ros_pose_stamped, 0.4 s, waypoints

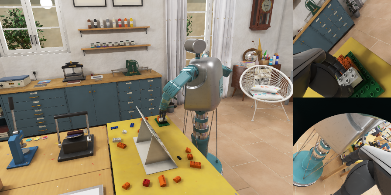R 102 -398 290, 1 0 -100, 0 100 0, 96, tips 15 -12 123, 21 106 124, 4 106 125. L 269 274 53, 3 1 -100, -68 73 -1, 27, tips 15 -26 124, 21 -68 125, 4 -68 125. Base. Camera -359 1590 756, 48 -81 -33, -87 -50 -5
right_pose: {position: {x: 0.1023, y: -0.3984, z: 0.2905}, orientation: {x: 0.000, y: 1.000, z: 0.000, w: 0.003}}
right_gripper: {position: 0.0960}
right_thumb: {thumb_x: 0.0151, thumb_y: -0.0120, thumb_z: 0.1231}
right_index: {index_x: 0.0212, index_y: 0.1057, index_z: 0.1242}
right_middle: {middle_x: 0.0041, middle_y: 0.1062, middle_z: 0.1253}
left_pose: {position: {x: 0.2689, y: 0.2745, z: 0.0533}, orientation: {x: -0.368, y: 0.930, z: 0.001, w: 0.015}}
left_gripper: {position: 0.0269}
left_thumb: {thumb_x: 0.0152, thumb_y: -0.0261, thumb_z: 0.1239}
left_index: {index_x: 0.0212, index_y: -0.0677, index_z: 0.1250}
left_middle: {middle_x: 0.0042, middle_y: -0.0682, middle_z: 0.1252}
base: {forward: 0.0000, left: 0.0000, turn_left: 0.000}

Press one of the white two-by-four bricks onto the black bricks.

right_thumb: {thumb_x: 0.0150, thumb_y: -0.0119, thumb_z: 0.1231}
right_index: {index_x: 0.0212, index_y: 0.1056, index_z: 0.1243}
left_pose: {position: {x: 0.2691, y: 0.2738, z: 0.0478}, orientation: {x: -0.369, y: 0.929, z: 0.002, w: 0.018}}
left_gripper: {position: 0.0123}
left_thumb: {thumb_x: 0.0161, thumb_y: -0.0388, thumb_z: 0.1213}
left_index: {index_x: 0.0204, index_y: -0.0595, index_z: 0.1231}
left_middle: {middle_x: 0.0044, middle_y: -0.0636, middle_z: 0.1239}
base: {forward: 0.0001, left: 0.0001, turn_left: 0.000}
